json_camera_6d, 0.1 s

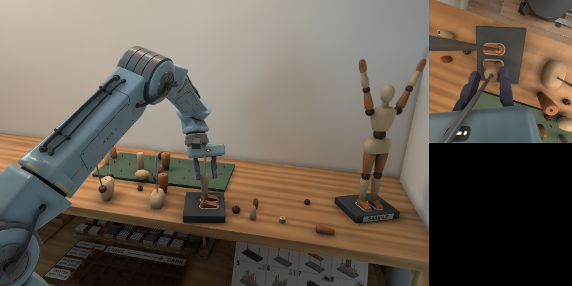R -41 94 1023, 11 99 -10, -96 8 -26, 37. Camera 541, 2 -94 -34
{"arm": {"position": [-0.041, 0.094, 1.023], "rotation": [0.246, -0.127, -0.961, -0.963, 0.076, -0.257], "gripper": 0.037}}

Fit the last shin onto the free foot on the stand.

{"arm": {"position": [-0.053, 0.068, 1.025], "rotation": [0.224, -0.126, -0.967, -0.970, 0.068, -0.233], "gripper": 0.037}}
